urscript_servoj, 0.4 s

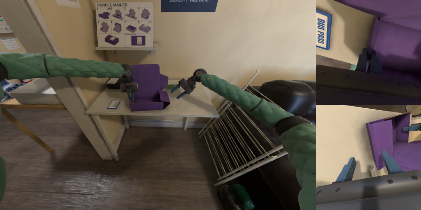R joints 68 42 -63 96 -70 72 -142, 810 -92 79, -10 72 -69, -10 68 73, 64. L joints 109 46 -115 106 99 -75 63, 769 227 57, 1 0 -100, 13 -99 0, 9. Torso joints 528. Base. Camera 147 3 500, 78 4 -62, 5 -100 0
servoj([1.1814, 0.7359, -1.1077, 1.6682, -1.2229, 1.2506, -2.4830]) # right
rq_move(107) # right
servoj([1.8954, 0.8006, -2.0133, 1.8416, 1.7282, -1.3055, 1.1050]) # left
rq_move(234) # left
set_torso([0.528])
set_base([0.000, 0.000, 0.0000])

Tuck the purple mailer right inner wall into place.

servoj([1.1835, 0.7372, -1.1068, 1.6717, -1.2227, 1.2510, -2.4799]) # right
servoj([1.8968, 0.8070, -2.0113, 1.8478, 1.7246, -1.3145, 1.0900]) # left
rq_move(238) # left
set_torso([0.527])
